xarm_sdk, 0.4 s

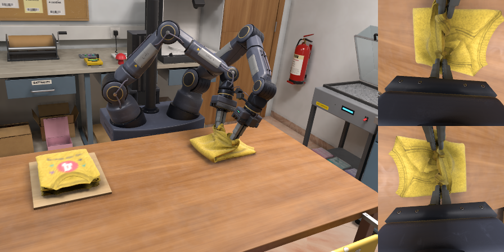R 372 162 76, 39 -35 -85, 4 -92 39, 4. L 481 167 73, -12 -39 -91, -5 92 -39, 6. Base. Camera 1470 -568 672, -80 43 -42, 44 90 7
right.set_servo_cartesian([371.6, 162.0, 75.8, 155.3, -20.2, 11.7])
right.set_gripper_position(32)
left.set_servo_cartesian([480.5, 166.9, 73.3, -156.9, -7.3, 179.9])
left.set_gripper_position(50)
base.move(0.0, 0.0, 0.0)

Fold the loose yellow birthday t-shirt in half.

right.set_servo_cartesian([370.0, 176.5, 63.1, 153.7, -19.9, 12.3])
right.set_gripper_position(44)
left.set_servo_cartesian([480.3, 181.3, 61.2, -155.2, -7.0, 179.8])
left.set_gripper_position(40)
base.move(-0.1, 0.0, 0.0)
